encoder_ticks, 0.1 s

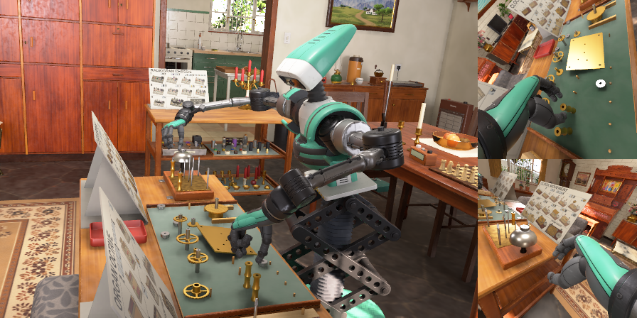R joints 104 71 -99 79 153 -55 -55, 591 -296 97, -6 52 -85, 71 62 33, 36, tips 15 21 124, 24 72 125, 7 72 126, -10 41 66, -21 40 59. L joints 61 102 -58 69 140 -72 -81, 411 625 92, 1 0 -100, -75 66 -1, 31, tips 15 -23 124, 24 -70 126, 7 -70 125, -10 -40 66, -21 -39 59. Torso joints 131. Base. Camera 594 1579 595, -14 -95 -27, -99 12 8
3230,2851,927,2944,3793,1422,1421,36,15,21,124,24,72,125,7,72,126,-10,41,66,-21,40,59,2742,3203,1391,2831,3635,1224,1128,31,15,-23,124,24,-70,126,7,-70,125,-10,-40,66,-21,-39,59,131,0,0,2048

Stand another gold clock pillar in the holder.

3230,2851,927,2944,3793,1422,1421,36,15,21,124,24,72,125,7,72,126,-10,41,66,-22,40,59,2740,3203,1387,2833,3635,1230,1126,32,15,-23,125,24,-70,126,7,-70,125,-10,-40,66,-21,-39,59,131,0,0,2048
